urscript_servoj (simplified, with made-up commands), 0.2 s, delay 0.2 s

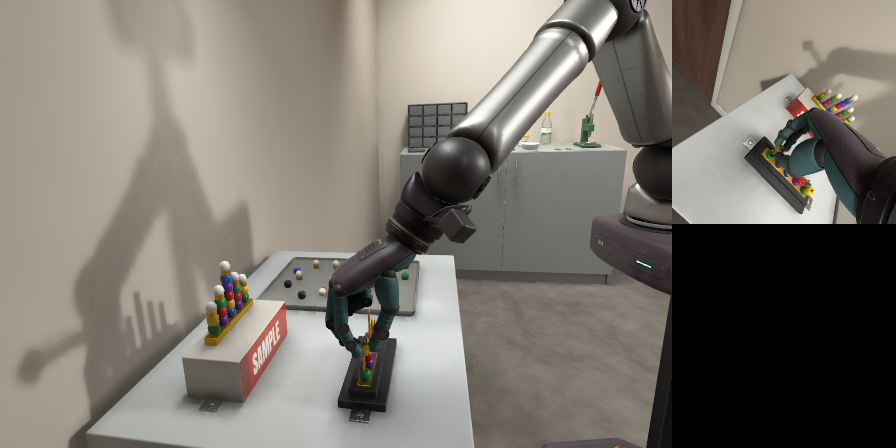R joints -25 44 5 80 -44 29 62, 645 271 76, 0 0 -100, 100 0 0, 6, tips 14 36 124, 24 57 125, 6 58 125, -10 43 55, -22 42 51. Torso joints 634. Base. Camera 691 768 365, -3 -96 -26, -100 5 -5
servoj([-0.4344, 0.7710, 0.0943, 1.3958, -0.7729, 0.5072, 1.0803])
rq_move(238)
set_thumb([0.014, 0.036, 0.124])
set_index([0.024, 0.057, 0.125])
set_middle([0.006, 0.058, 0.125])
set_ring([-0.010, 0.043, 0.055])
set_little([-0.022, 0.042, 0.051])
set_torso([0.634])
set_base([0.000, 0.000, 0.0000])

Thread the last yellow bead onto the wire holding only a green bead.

servoj([-0.4305, 0.7688, 0.0945, 1.3998, -0.7724, 0.5039, 1.0769])
rq_move(255)
set_thumb([0.015, 0.047, 0.120])
set_index([0.023, 0.052, 0.123])
set_middle([0.006, 0.052, 0.123])
set_little([-0.021, 0.041, 0.051])
